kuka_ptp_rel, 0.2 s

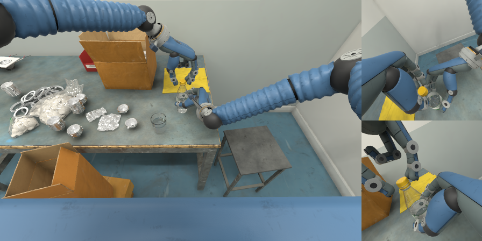R joints 85 24 52 99 -5 59 9, 781 -15 87, 48 68 -55, 82 -57 1, 53, tips 28 35 198, 38 112 199, 7 114 199, -22 107 194. L joints 99 19 68 70 -57 -43 -32, 778 -11 223, 0 2 -100, -34 94 2, 41, tips 26 -42 198, 42 -108 200, 11 -108 200, -18 -65 105. Torso joints 312. Camera 100 0 711, 64 0 -77, -1 -100 0

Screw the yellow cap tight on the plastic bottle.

R: PTP_REL {A1 -0.01, A2 -0.05, A3 0.01, A4 -0.07, A5 0.02, A6 -0.05, A7 0.00}
R: GRIP(37.8)
L: PTP_REL {A1 6.64, A2 -2.21, A3 -9.98, A4 5.19, A5 -3.74, A6 8.70, A7 18.35}
L: GRIP(40.4)
